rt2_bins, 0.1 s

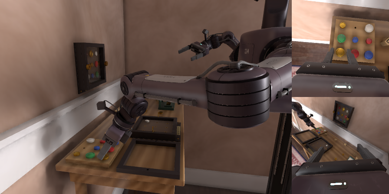R 334 -381 350, 80 48 -36, 59 -74 31, 110. L 612 220 42, 53 0 -85, -1 -100 0, 41. Base. Camera 368 771 383, 17 -95 -25, -98 -17 0

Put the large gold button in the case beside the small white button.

0 128 128 128 128 128 128 0 128 128 126 128 128 128 159 128 128 128
